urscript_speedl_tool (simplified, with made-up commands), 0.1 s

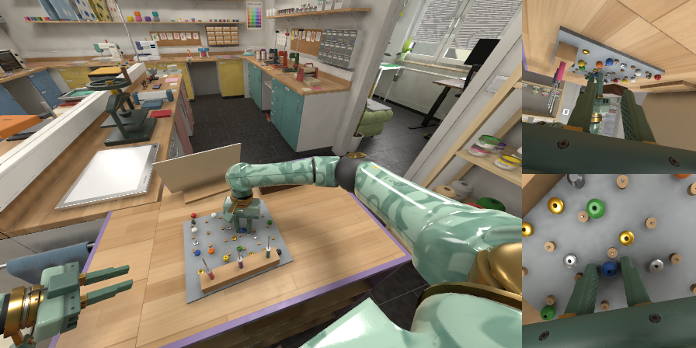R -60 529 329, -2 98 -17, -100 0 9, 28. L -313 439 147, 63 57 53, -64 1 76, 30. Base. Head -25 41. Camera 551, 0 65 76, 100 0 0

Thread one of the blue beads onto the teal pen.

right: speedl(in_tool([0.003, 0.001, 0.004, 0.00, 0.00, 0.00]), a=5)
right: rq_move(254)
left: speedl(in_tool([0.000, 0.000, 0.000, 0.00, 0.00, 0.00]), a=5)
left: rq_move(185)
set_base([0.000, 0.000, 0.00])
set_head([0.00, 0.00])
